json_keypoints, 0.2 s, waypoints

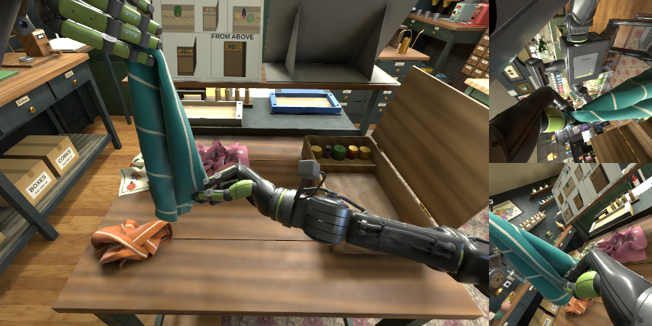R 400 90 224, -16 98 -14, 99 16 0, 0, tips 15 37 126, 21 50 125, 5 49 126, -12 47 122, -27 49 109. L 405 134 465, 7 -85 -52, 100 8 0, 0, tips 12 -48 124, 22 -53 126, 1 -50 127, -13 -47 122, -28 -49 109. Base. Head 0 40. Camera 109 14 538, 76 -1 -65, 0 -100 1
{"right": {"points": [418.1, -27.8, 241.0, 389.6, 88.0, 224.1, 409.4, 91.1, 224.2], "thumb": [15.0, 36.9, 125.5], "index": [20.5, 49.9, 125.5], "middle": [4.8, 49.3, 126.0], "ring": [-12.2, 47.2, 121.9], "little": [-27.5, 48.7, 108.9]}, "left": {"points": [396.7, 235.9, 527.7, 415.2, 134.8, 465.0, 395.3, 133.2, 465.0], "thumb": [12.1, -47.9, 123.8], "index": [21.6, -52.8, 126.4], "middle": [1.4, -49.9, 126.7], "ring": [-12.9, -47.2, 121.9], "little": [-27.8, -48.6, 109.1]}, "base": [0.0, 0.0, 0.000], "head": [-0.001, 0.699]}

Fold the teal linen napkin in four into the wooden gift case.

{"right": {"thumb": [18.8, 71.0, 109.7], "index": [19.1, 31.0, 116.5], "middle": [5.0, 40.1, 121.1], "little": [-27.0, 49.1, 108.7]}, "left": {"points": [396.9, 235.8, 527.6, 415.4, 134.7, 464.8, 395.4, 133.1, 464.8], "thumb": [18.6, -75.8, 109.9], "index": [19.0, -32.0, 117.1], "middle": [4.8, -38.7, 120.3], "ring": [-12.8, -47.1, 121.9], "little": [-27.7, -48.5, 109.1]}, "base": [-0.1, 0.0, 0.000]}
